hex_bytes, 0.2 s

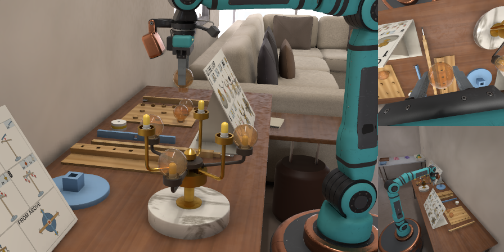R -11 273 1211, 0 100 0, -10 0 -99, 57. Base. Camera 537, 1 32 95, 100 -2 0

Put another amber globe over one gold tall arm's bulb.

8BCA1872F80080080084E800800800
